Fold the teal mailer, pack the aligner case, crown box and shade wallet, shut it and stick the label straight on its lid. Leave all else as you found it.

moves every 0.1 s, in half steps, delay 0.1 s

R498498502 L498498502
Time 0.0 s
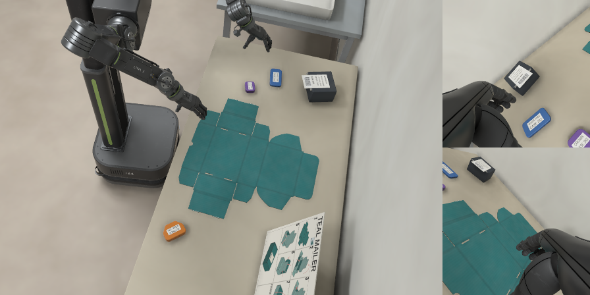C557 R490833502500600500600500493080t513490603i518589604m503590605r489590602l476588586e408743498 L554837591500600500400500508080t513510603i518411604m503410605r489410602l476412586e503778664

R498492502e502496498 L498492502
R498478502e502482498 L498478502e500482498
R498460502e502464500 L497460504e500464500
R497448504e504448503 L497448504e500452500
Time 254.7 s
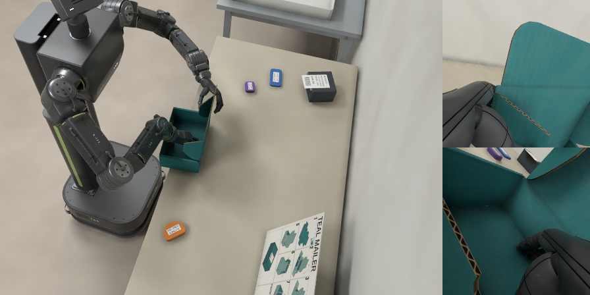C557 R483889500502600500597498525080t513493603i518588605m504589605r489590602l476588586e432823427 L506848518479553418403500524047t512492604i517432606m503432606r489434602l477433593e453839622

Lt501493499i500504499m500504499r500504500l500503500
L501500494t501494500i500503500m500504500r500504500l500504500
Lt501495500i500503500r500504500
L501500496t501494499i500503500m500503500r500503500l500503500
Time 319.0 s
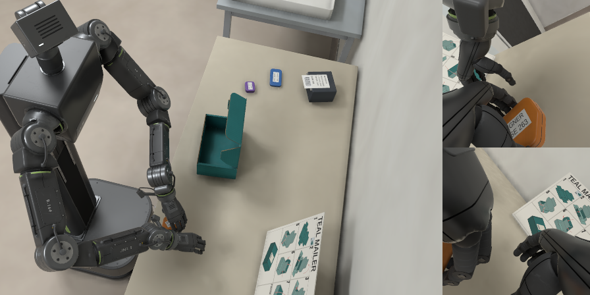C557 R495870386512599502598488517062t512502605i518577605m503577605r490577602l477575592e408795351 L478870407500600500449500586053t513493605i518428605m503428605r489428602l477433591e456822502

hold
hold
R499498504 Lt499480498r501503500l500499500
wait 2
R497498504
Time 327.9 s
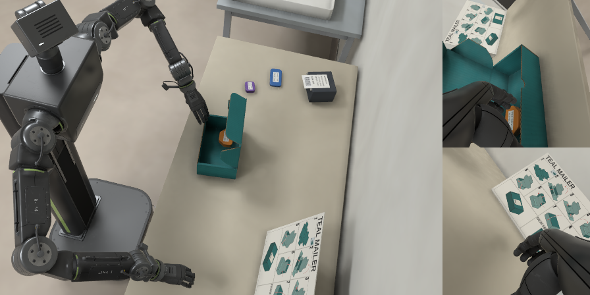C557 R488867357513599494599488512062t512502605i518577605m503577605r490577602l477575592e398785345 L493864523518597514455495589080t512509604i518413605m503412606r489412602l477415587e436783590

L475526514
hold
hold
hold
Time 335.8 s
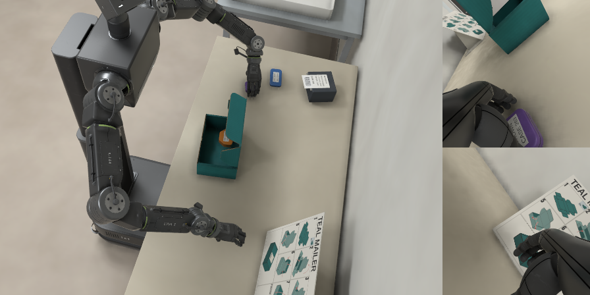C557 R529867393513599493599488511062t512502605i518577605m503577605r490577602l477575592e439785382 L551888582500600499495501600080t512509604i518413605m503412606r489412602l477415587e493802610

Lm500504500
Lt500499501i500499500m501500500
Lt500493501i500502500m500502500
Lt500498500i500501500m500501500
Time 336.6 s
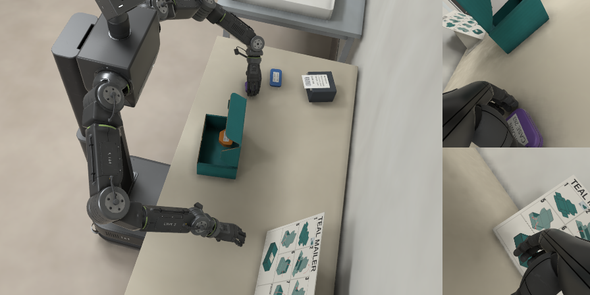C557 R529867393513599494599488511062t512502605i518577605m503577605r490577602l477575592e439785382 L551888582500600500495500600064t513496606i518420607m503418606r489417602l477418589e493802611

Li500499499
Lt500502500i500499500m500501500
Lt500494500i500504500m500502499
Lt500502500i500499500m500500499
Lt500495500i500503500m500502500
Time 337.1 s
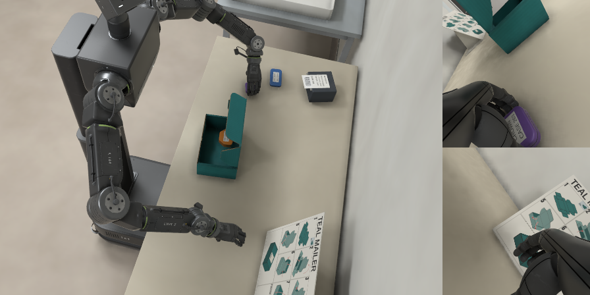C557 R529867393513599494599488511062t512502605i518577605m503577605r490577602l477575592e439785382 L551888582500600500495500600062t513497605i518422606m503422605r490422602l477421590e493802611

Lt500503499i500500499m500500501
Lt500498500i500501500m500502501
Lt500491500i500505500m500504500
Lt500500499i500503500m500502500r500503500l500507502
Lt500497499i500508500m500506500r500508500l500510502
Lt500505499i500499500m500511500r500512500
Lm500512500r500512500l500506500
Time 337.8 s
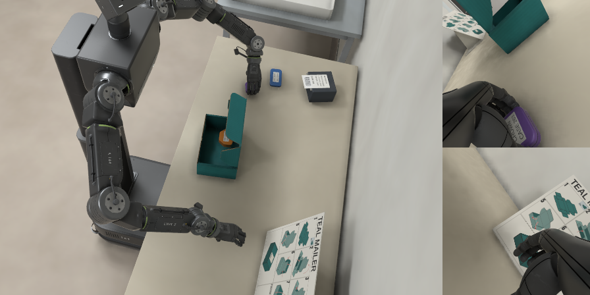C557 R529867393513599494599488511062t512502605i518577605m503577605r490577602l477575592e439785382 L551888582500600500495500600055t512494605i517427605m503426606r490425602l477427592e493802611

Lt500494500i500502500m500498499r500503500l500501500
Lt500482500i500507500
Lt501475498i500511499m500496499
Lt500481498m500503499r500504499
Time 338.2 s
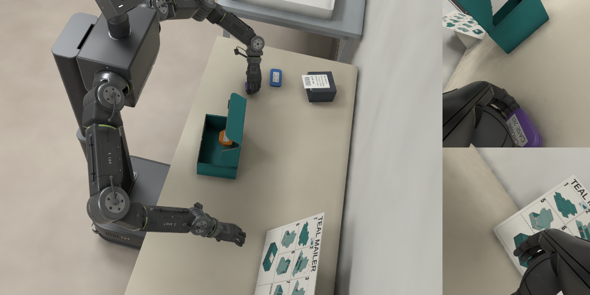C557 R529867393513599494599488511062t512502605i518577605m503577605r490577602l477575592e439785382 L551888582500600500495500600053t513494604i517429606m503429605r489431602l477431592e493802611

Lt500483498i500511499m500507499l500501500
Li500512499
Lm500506500r501505500
Lt499482498
hold
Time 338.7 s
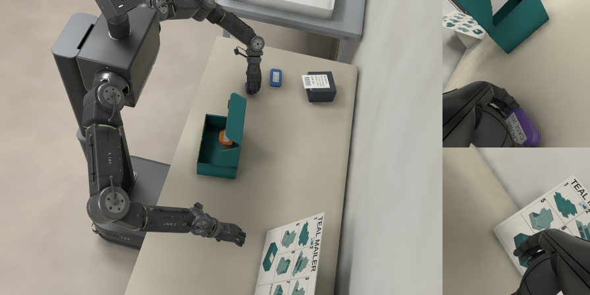C557 R529867393513599494599488511062t512502605i518577605m503577605r490577602l477575592e439785382 L551888582500600500495500600051t513492605i518429605m503429605r489431602l477432592e493802611

L498488502
L498474502
L500450502e498466526
L500432500
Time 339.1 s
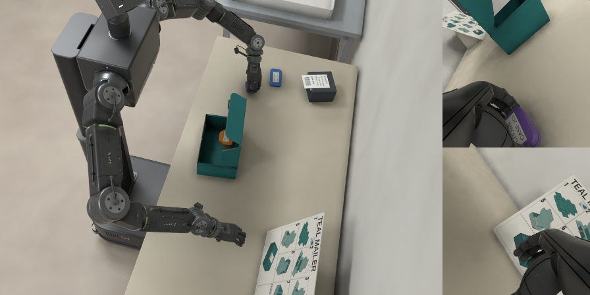C557 R529867393513599494599488511062t512502605i518577605m503577605r490577602l477575592e439785382 L551886583500600500495500600051t513492605i518429605m503429605r489431602l477432592e493801611

L498418500
L496416499
L498436500
hold
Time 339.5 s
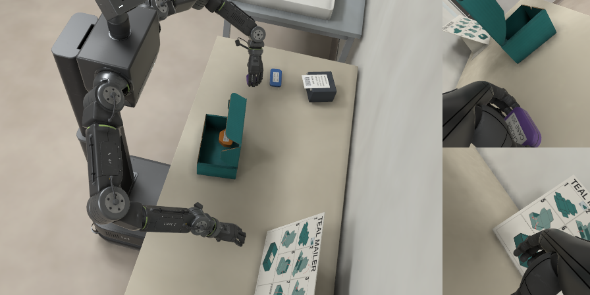C557 R529867393513599494599488511062t512502605i518577605m503577605r490577602l477575592e439785382 L551874582500600500495500600051t513492605i518429605m503429605r489431602l477432592e491793617

hold
hold
hold
hold
L467512493505510507500
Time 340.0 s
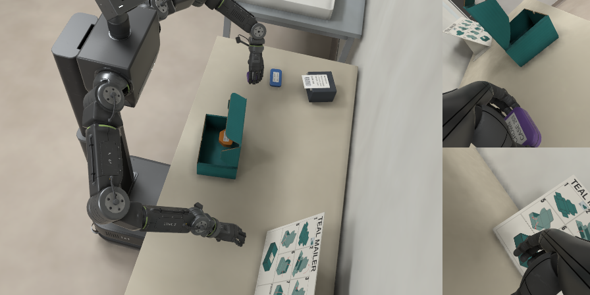C557 R529867393513599494599488511062t512502605i518577605m503577605r490577602l477575592e439785382 L551871582500600500495500600051t513492605i518429605m503429605r489431602l477432592e490791619

L434524482510520514500
L407520459512526512500
L395504437511526508500
L393486418508522499500
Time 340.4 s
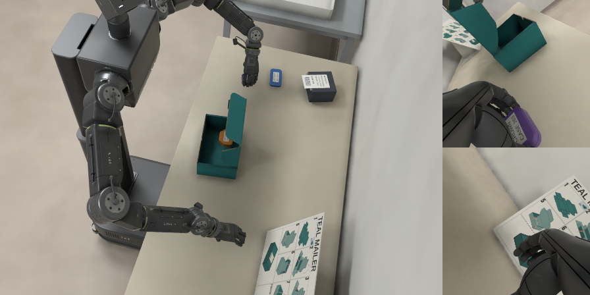C557 R529867393513599493599488511062t512502605i518577605m503577605r490577602l477575592e439785382 L544874580495600504503496600051t513492605i518429605m503429605r489431602l477432592e489791620

L398476405505518497500
L403472396503516492500
L410470391502514490500e499488504
L417468386500514488500
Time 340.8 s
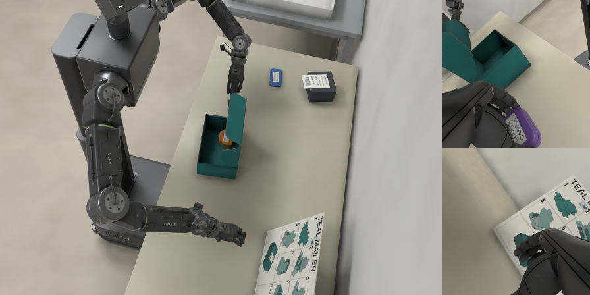C557 R529867393513599494599488511062t512502605i518577605m503577605r490577602l477575592e439785382 L527871566497600509514491599051t513492605i518429605m503429605r489431602l477432592e486787623

L423466383498512488500
L432464378496512485500
L439462375496510485500
L449456373496508485500
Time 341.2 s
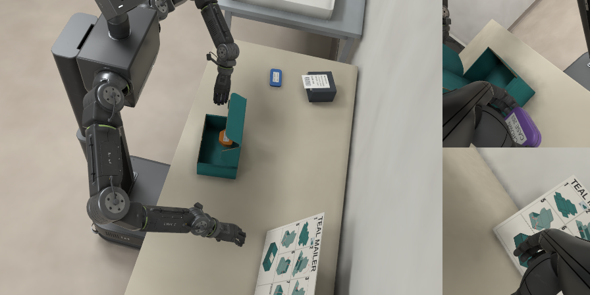C557 R529867393513599494599488511062t512502605i518577605m503577605r490577602l477575592e439785382 L515867547505599510521489597051t513492605i518429605m503429605r489431602l477432592e487787622

L461452374494506485500
L481450376492500487500
L498460382489494492500t498482498i499510500m501504500
L509504406487486504500
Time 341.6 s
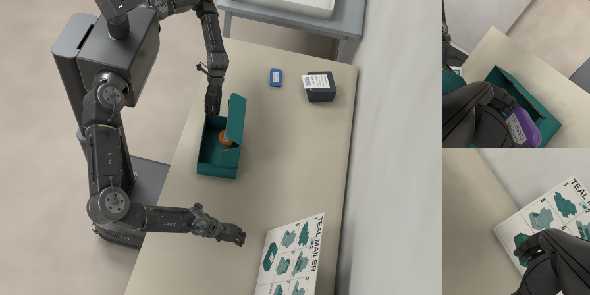C557 R529867393513599493599488511062t512502605i518577605m503577605r490577602l477575592e439785382 L509860527513599508524489597051t513492605i518429605m503429605r489431602l477432592e493796615

L510558435487480516500
L504602460488480522500
L496618475490482523500
L492592487493488517500
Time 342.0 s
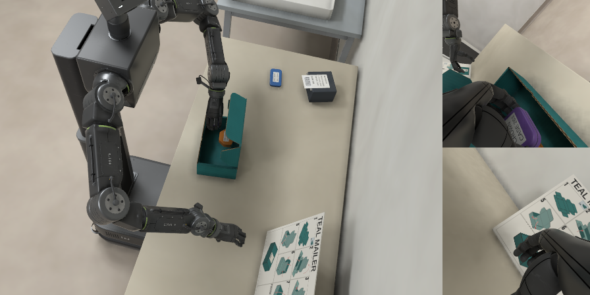C557 R529867393513599494599488511062t512502605i518577605m503577605r490577602l477575592e439785382 L511865513507600503515496599051t512492605i518429605m504429606r489431602l477432592e496805606

hold
Lt501481497m500505499r501505499
L498506502
hold
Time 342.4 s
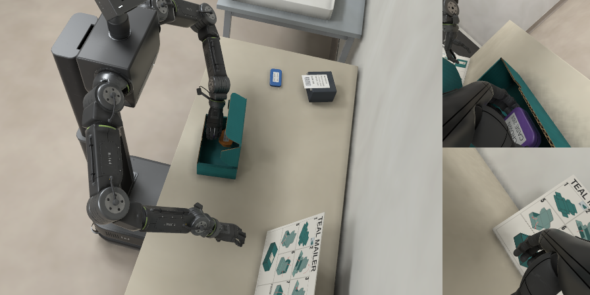C557 R529867393513599494599488511062t512502605i518577605m503577605r490577602l477575592e439785382 L510876511500600500510500599051t512492605i518429606m504429606r489431602l477432592e495810602

hold
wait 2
R499498504 L499500504
hold
hold
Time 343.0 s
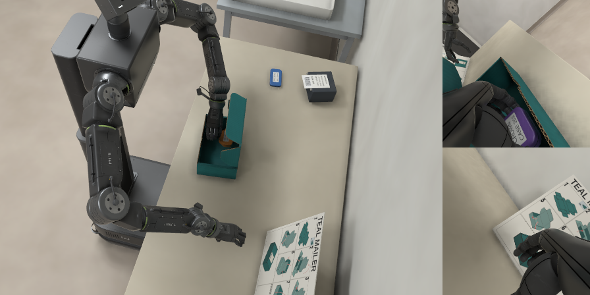C557 R529867393513599494599488511062t512502605i518577605m503577605r490577602l477575592e439785382 L510877511500600500510500599051t512493604i518429606m504429605r490431602l477432592e495810602

hold
hold
L500522500
L500546500
L498556500
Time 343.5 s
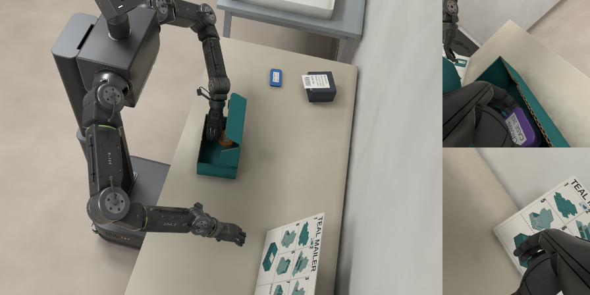C557 R529867393513599494599488511062t512502605i518577605m503577605r490577602l477575592e439785382 L510878511500600500510500599051t512493604i518429606m504429605r490431602l477432592e495810602

L498552502
L498538502
L497528504t501486499i499507500m500503500r500503500
Lt500495500i500502500m500501500r500501500
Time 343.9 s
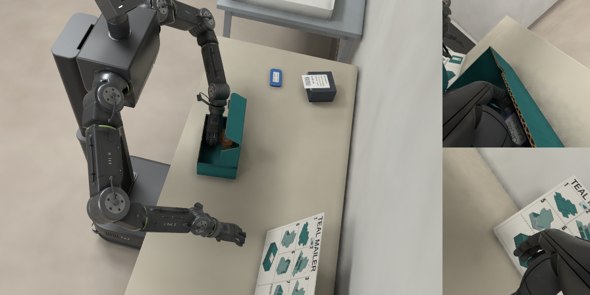C557 R529867393513599494599488511062t512502605i518577605m503577605r490577602l477575592e439785382 L510886511499600500510500599051t512493604i518429606m504429605r490431602l477432592e494814599

Lt500501500i500499500m500499500r500499500l500499500
Lt499501500i500499500m500499500r500499500l500498500
Lt500502500i500498500m500498500r500498500l500497500
Lt500502500i500498500m500497500r500497500l500497500
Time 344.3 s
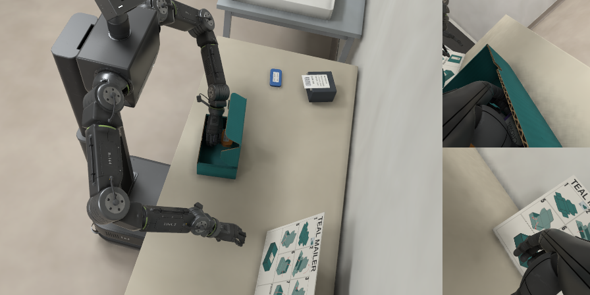C557 R529867393513599494599488511062t512502605i518577605m503577605r490577602l477575592e439785382 L510888511500600500510500599055t512495604i518427606m504428605r489430602l477431592e493814599

Lt500503500i500497500m500496500r500496500l500497500
Lt500503500i500498500m500498500r500496500l500497500
Lt500503500i500498500m500498500r500496500l500496499
Lt500505500i500495500m500496500r500494500l500494498
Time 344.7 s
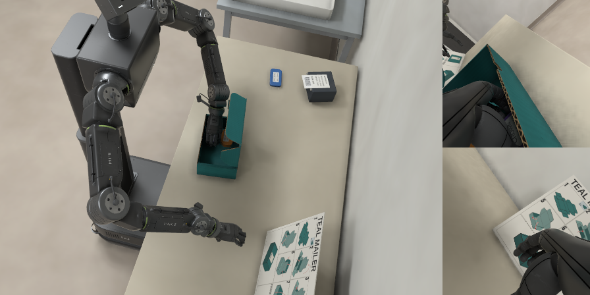C557 R529867393513599494599488511062t512502605i518577605m503577605r490577602l477575592e439785382 L510888511500600500510500599060t512498604i518425606m504424605r489425602l477426592e493814599

Lt500504500
Lt500502500
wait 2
L500498502
L500486502
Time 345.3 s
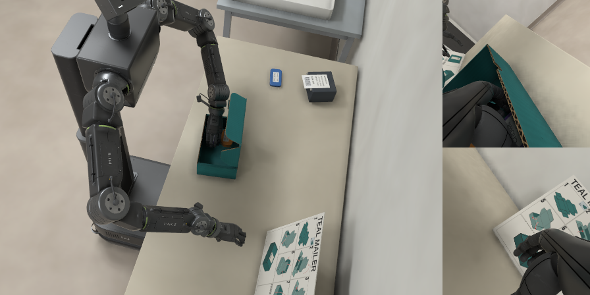C557 R529867393513599494599488511062t512502605i518577605m503577605r490577602l477575592e439785382 L510888511500600500510500599069t512502604i518420606m504420605r489420602l477421590e493814599

L500470502
L498450502
L498440502
L498452502
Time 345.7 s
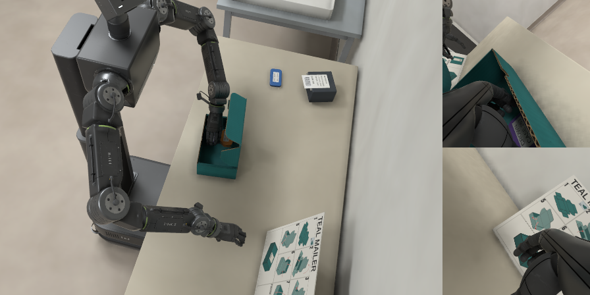C557 R529867393513599494599488511062t512502605i518577605m503577605r490577602l477575592e439785382 L510883511500600500510500599069t512502604i518420606m504420605r489420602l477421590e494813600

hold
L500488502
hold
hold
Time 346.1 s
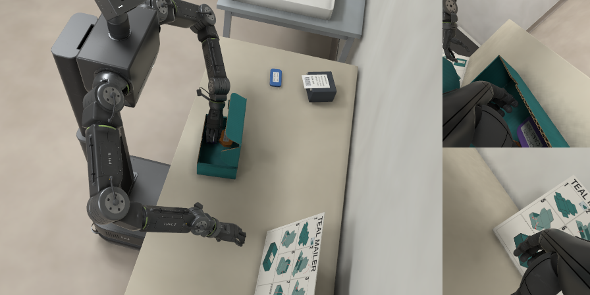C557 R529867393513599494599488511062t512502605i518577605m503577605r490577602l477575592e439785382 L510878511500600500510500599069t512502604i518420606m504420605r489420602l477421590e494811602

hold
L497460491487500492500t500505500i500494500m500494500r500494500l500495498e502484514
L496424485474498484500t500506500m500493500r500493500
L488402486465494478500l500495497
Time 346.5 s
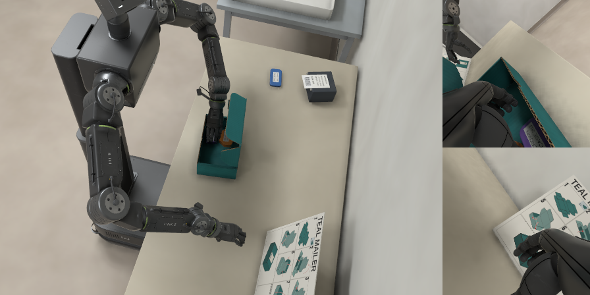C557 R529867393513599494599488511062t512502605i518577605m503577605r490577602l477575592e439785382 L510875511502600497510503599075t512504604i518416606m504417606r489417602l477418589e494810602

L479406495461490478500i500499500
L472428512463480480500
L469452532466472485500
L473476554471464489500
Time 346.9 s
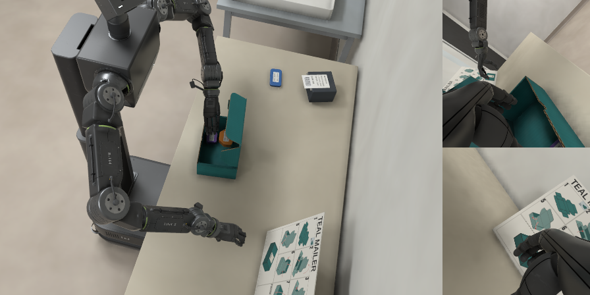C557 R529867393513599494599488511062t512502605i518577605m503577605r490577602l477575592e439785382 L508861510515596478504522597080t512508604i518414605m504414605r489413602l478417588e489806611

L479494572475460494500
L490510590482456497500
L503520600486456502500
L517526610491454505500
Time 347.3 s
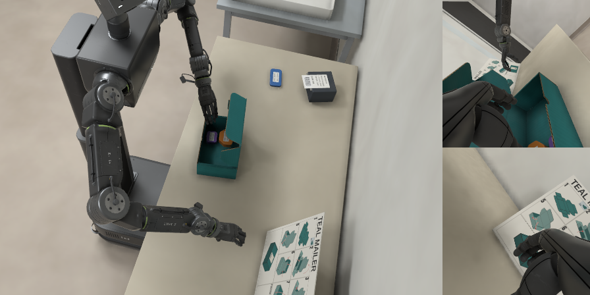C557 R529867394513599494599488511062t512502605i518577605m503577605r490577602l477575592e439785382 L505860520524592469483535592080t512508604i518414605m504414605r489413602l478417588e473803621

L529528614493454505500
L542528618497452508500
L552528620499452508500
L564524619501450508500
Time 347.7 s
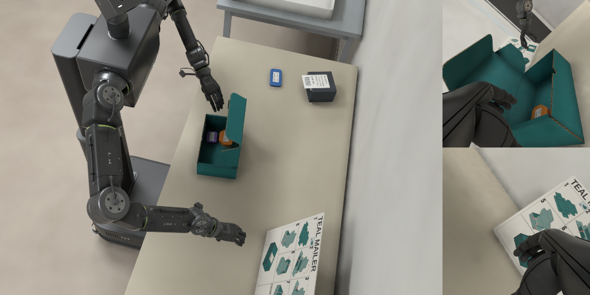C557 R529867394513599494599488511062t512502605i518577605m503577605r490577602l477575592e439785382 L511864538527592472460538583080t512508604i518414605m504414605r489413602l478417588e458798627

L573522617503450509500
L581518614503452509500
L588514611502452511500
L595510606504454511500
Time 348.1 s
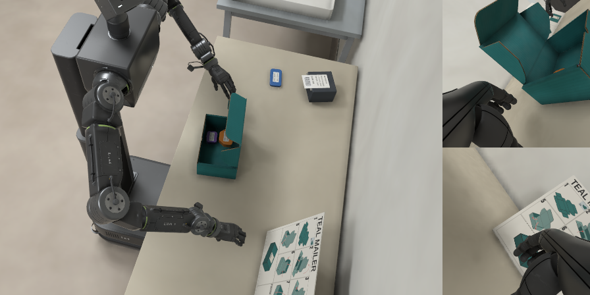C557 R529867394513599494599488511062t512502605i518577605m503577605r490577602l477575592e439785382 L522867557529594479438534570080t512508604i518414605m504414605r489413602l478417588e451797628

L599506603504454511500
L604504597504456511500
L609500592505456509500
L614498587506458511500
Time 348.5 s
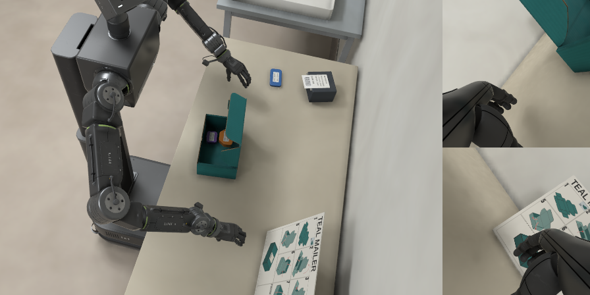C557 R529867394513599494599488511062t512502605i518577605m503577605r490577602l477575592e439785382 L538869573526596488420529553080t512508604i518414605m504414605r489413602l478417588e455797628

L617496581506458511500
L621494578506460513500
L624494572506460513500
L627496569505462517500
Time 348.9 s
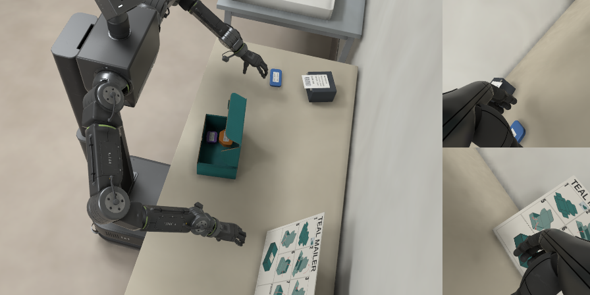C557 R529867394513599493599488511062t512502605i518577605m503577605r490577602l477575592e439785382 L557869586521598496409521535080t512508604i518414605m504414605r489413602l478417588e465798626

L626502562505464521500e594538444
L614518559502468529500
L594534547499474532500
L560530530498484524500
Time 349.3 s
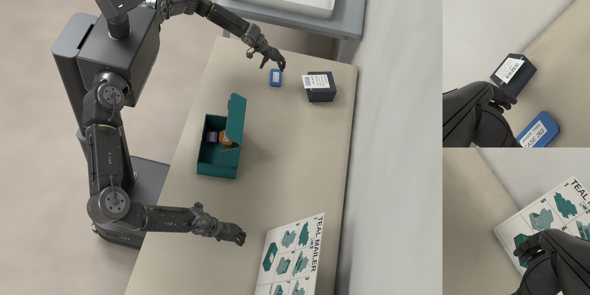C557 R529867394513599493599488511062t512502605i518577605m503577605r490577602l477575592e439785382 L577871597509600501402508516080t512508604i518414605m504414605r489413602l478417588e480802619

L530518513
hold
hold
hold
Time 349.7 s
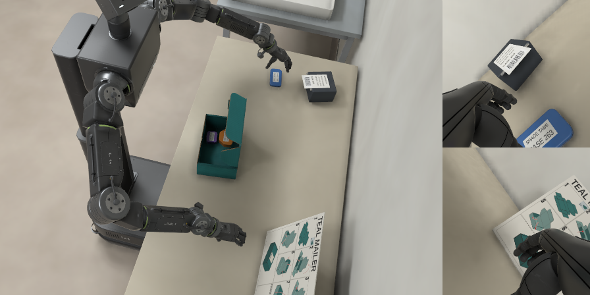C557 R529867394513599493599488511062t512502605i518577605m503577605r490577602l477575592e439785382 L582874599500600500401500511080t512508604i518414605m504414605r489413602l478417588e489805611

L500498502500500500500
hold
hold
hold
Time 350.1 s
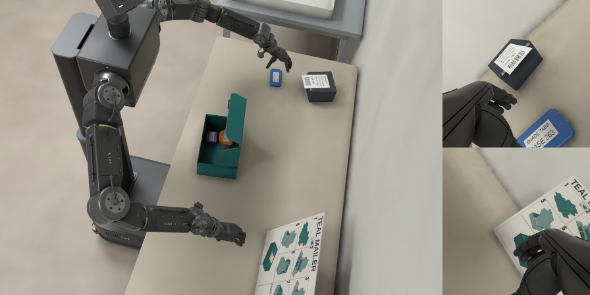C557 R529867394513599493599488511062t512502605i518577605m503577605r490577602l477575592e439785382 L582874599500600500401500511080t512508604i518414605m504414605r489413602l478417588e489805611

R498498502 L498528498500496500500
L499556496500492500500
L499572496
L498568498
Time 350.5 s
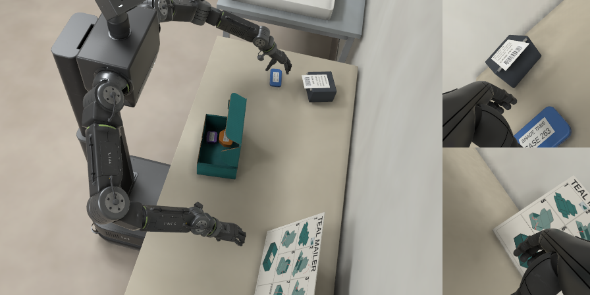C557 R529867394513599493599488511062t512502605i518577605m503577605r490577602l477575592e439785382 L582879599500600500400500509080t512508604i518414605m504414605r489413602l478417588e490807609

L498554500
L498540500
hold
hold
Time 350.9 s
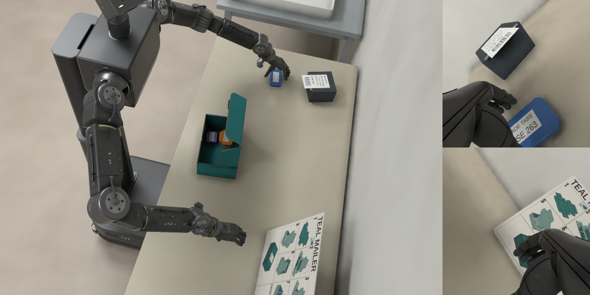C557 R529867394513599494599488511062t512502605i518577605m503577605r490577602l477575592e439785382 L583888599500600500400500508080t512508604i518414605m504414605r489413602l478417588e492811603

L498502502
Lt500496500i500502500m500502500r500503500l499501500
Lt500495500i500504500m500505500r500505500
Lt500498500i500502500m499500500
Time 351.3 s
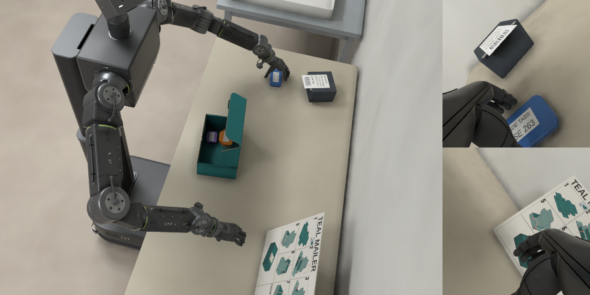C557 R529867394513599494599488511062t512502605i518577605m503577605r490577602l477575592e439785382 L583889599500600500400500508078t512505604i518415605m504415605r489415602l477419589e493812602

Lt500494501i500503501m500502500
Lt500497500i500502500m500502500r500502500l499501501
Lt500496500i500504500m500505500r500505500
Lt500497500m500505500
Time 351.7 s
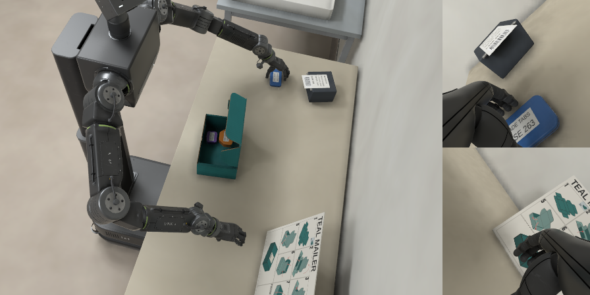C557 R529867394513599494599488511062t512502605i518577605m503577605r490577602l477575592e439785382 L583889599500600500400500508069t513500605i518419606m503418605r489419602l477421590e493812602

Lt500498500i500503500m500505500
Lt500497500i500501500m500501500
Lt500490500i500504500m500501500
Lt500497500m500504500r500503500l501502501
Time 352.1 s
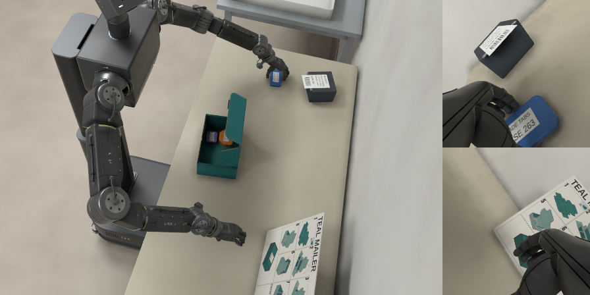C557 R529867394513599494599488511062t512502605i518577605m503577605r490577602l477575592e439785382 L583889599500600500400500508062t513497605i518422606m503422605r489423602l476422591e493812602

Lt500494500i500508500m500510500r500509500l501508501
Lt500491500i500511500m500512500r500512500l500513501
Lt500490500i500511500m500512500r500512500l500512500
Lt500498500i500499500m500500499r501500500l500501500
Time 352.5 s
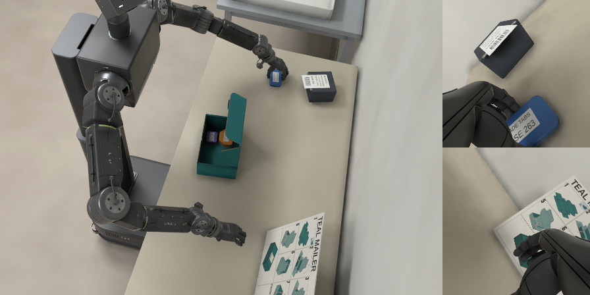C557 R529867394513599494599488511062t512502605i518577605m503577605r490577602l477575592e439785382 L583889599500600500400500508050t513493605i517430606m503430606r489431602l477433592e493812602

Lt500489499i500501500m500499499r500501500
Lt500480498i500504500m500500499
Lt500480497i500507499m500504499r500501500
Li500510499m500507499r500502500l500501500
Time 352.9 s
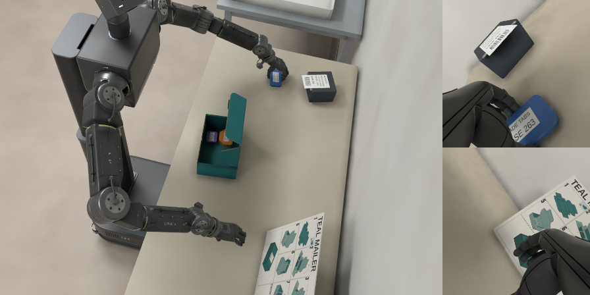C557 R529867394513599494599488511062t512502605i518577605m503577605r490577602l477575592e439785382 L583889599500600500400500508050t513491605i518429606m503429605r489430602l477431592e493812602

Li500511499l500502500
hold
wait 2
L498488500
L498474500
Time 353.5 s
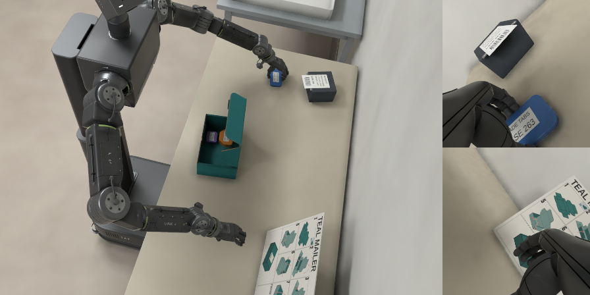C557 R529867394513599494599488511062t512502605i518577605m503577605r490577602l477575592e439785382 L583889599500600500400500508049t513491605i518429605m503429605r489430602l477433592e493812602

L498450500
L498432500
L498416502
L498414500t499482497
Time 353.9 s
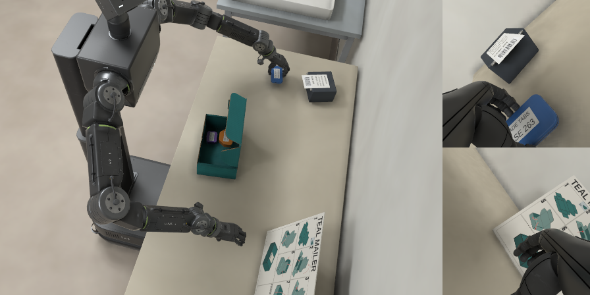C557 R529867394513599494599488511062t512502605i518577605m503577605r490577602l477575592e439785382 L583881599500600500400500508049t513491605i518429605m503429605r489430602l477433592e491810606

L496436499
L496464499
hold
hold
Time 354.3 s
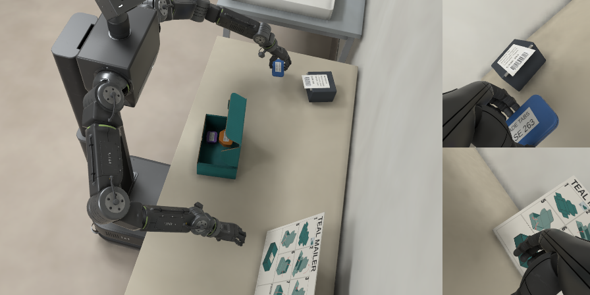C557 R529867394513599494599488511062t512502605i518577605m503577605r490577602l477575592e439785382 L582872599500600500400500508049t513491604i518429605m503429605r489430603l477433592e489805611

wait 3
L498498500
R496500499
hold
hold
R496506501498500500500 L468504469498506500500
R495514503496502497500 L441510438494512501500
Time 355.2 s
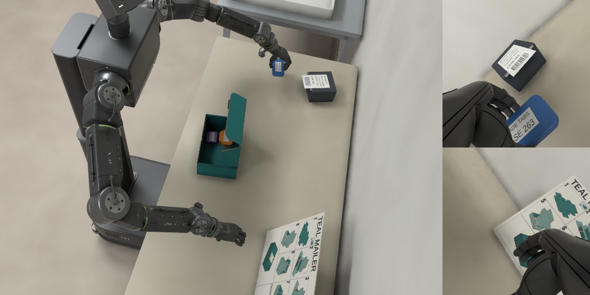C557 R529867394513599494599488511062t512502605i518577605m503577605r490577602l477575592e439785382 L583871599500600500400500508049t512491604i518429605m503429605r489430603l477433592e489805612

R495514503 L417514412494520501500
L408516402492526501500
L406518400492530501500e462496522
L405520398491532503500e469498517
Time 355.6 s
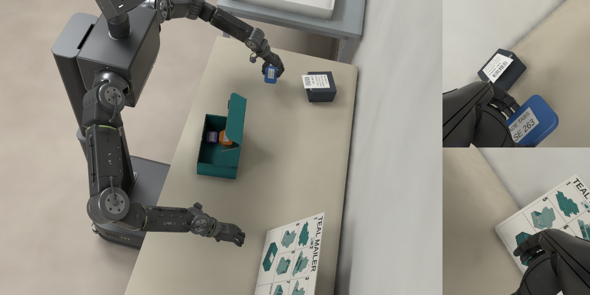C557 R529869394514599492599487511062t512502605i518577605m503577605r490577602l477575592e438787383 L572873587500600498401500517049t512491604i518429605m503429605r489430603l477433592e482805615

L407518398491534503500
L405518398491534505500
L404518400489536504500
L402516402487538504500
